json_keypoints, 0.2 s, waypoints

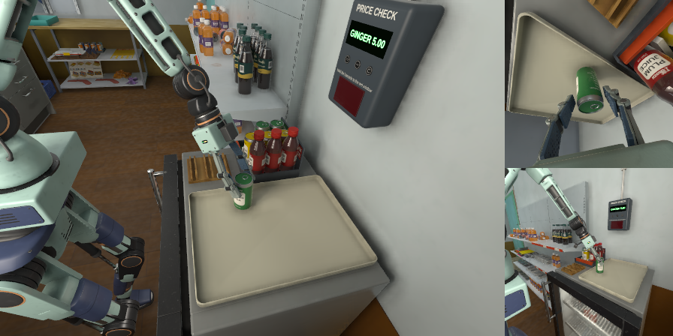R 531 -60 91, 37 -35 -86, 67 74 -1, 67. Base. Camera 421 -515 536, 22 74 -64, 97 -25 5
{"arm": {"points": [486.8, -17.6, 194.7, 502.0, -91.7, 91.9, 560.3, -27.6, 90.9]}, "base": [0.0, 0.0, 0.000]}

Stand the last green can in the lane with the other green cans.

{"arm": {"points": [492.7, -32.9, 206.5, 508.7, -96.4, 97.0, 555.5, -23.4, 95.8]}, "base": [-0.1, 0.0, 0.000]}
